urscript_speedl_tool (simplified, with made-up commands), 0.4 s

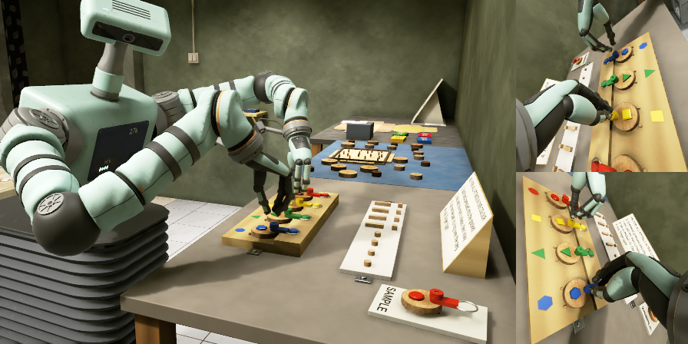R 27 248 767, 0 100 0, 96 0 29, 4, tips 12 31 104, 20 47 105, 5 48 106. L 90 255 926, 0 100 1, -25 -1 97, 0, tips 13 -37 104, 20 -42 105, 6 -43 105. Base. Camera 1118, 0 23 97, 100 -1 0

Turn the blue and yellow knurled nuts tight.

right: speedl(in_tool([0.000, 0.000, -0.001, -0.01, 0.01, -1.73]), a=5)
right: rq_move(240)
right: set_thumb([0.000, 0.000, 0.000])
right: set_index([0.000, 0.000, 0.000])
right: set_middle([0.000, 0.000, 0.000])
left: speedl(in_tool([0.003, -0.003, 0.013, 0.01, 0.01, -1.74]), a=5)
left: rq_move(255)
left: set_thumb([-0.002, 0.013, 0.005])
left: set_index([0.001, -0.005, 0.002])
left: set_middle([0.001, -0.006, 0.004])
set_base([0.000, 0.000, 0.000])
